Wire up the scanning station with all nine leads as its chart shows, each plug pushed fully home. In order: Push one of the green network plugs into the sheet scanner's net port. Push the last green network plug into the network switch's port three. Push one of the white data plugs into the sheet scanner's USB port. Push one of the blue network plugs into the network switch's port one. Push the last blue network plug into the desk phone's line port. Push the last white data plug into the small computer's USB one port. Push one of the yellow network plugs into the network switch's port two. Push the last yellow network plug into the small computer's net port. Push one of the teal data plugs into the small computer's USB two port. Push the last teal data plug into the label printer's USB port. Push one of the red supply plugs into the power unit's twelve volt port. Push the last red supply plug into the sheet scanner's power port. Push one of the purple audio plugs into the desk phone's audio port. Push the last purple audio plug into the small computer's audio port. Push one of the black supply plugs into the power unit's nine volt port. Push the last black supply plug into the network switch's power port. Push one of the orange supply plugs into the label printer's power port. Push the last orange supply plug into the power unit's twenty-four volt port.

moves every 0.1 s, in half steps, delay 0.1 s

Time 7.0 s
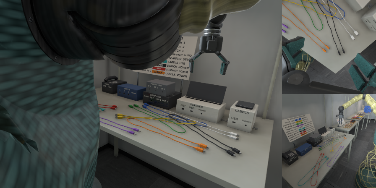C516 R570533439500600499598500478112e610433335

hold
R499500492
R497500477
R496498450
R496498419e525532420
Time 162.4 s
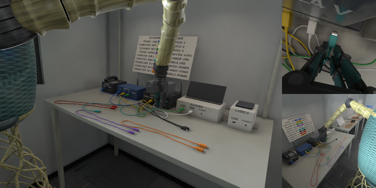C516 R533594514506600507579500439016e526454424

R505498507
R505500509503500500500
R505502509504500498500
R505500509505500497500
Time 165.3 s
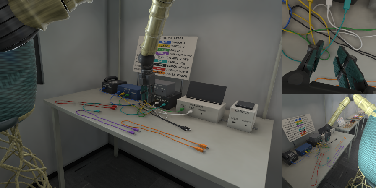C516 R510581501508599508568500427036e518433419

R372500498496544505500e435462576
R373502499495544506500e432470576
R375502500497544508500e429472574
R374500502498544506500e424474570
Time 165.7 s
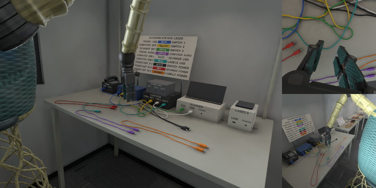C516 R483581500507600503541500409036e504423435

R375500500498542506500
R375502500499542507500
R382502501499540507500e417480559
R395502501499536507500e426488551
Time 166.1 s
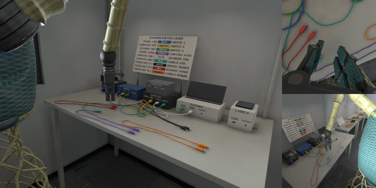C516 R457581501504600501510500401036e484417451

R412506499499530507500e432492543
R433510501499524504500e442496538
R454514500500516503500e459504529
R476514501500508503500e477506520
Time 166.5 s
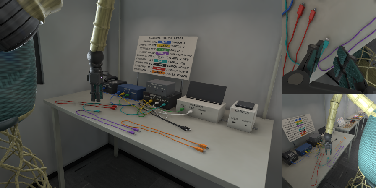C516 R439583500501600500489500401036e468415461

R490512500e491508511
Re499504504
hold
hold
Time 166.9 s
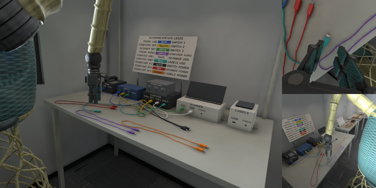C516 R437585500500600500487500401036e465416464

hold
R499512504500502500493
R495526509500504500500e487518523
R490542515500506500500e476530537
R489550517500506500500e468536544
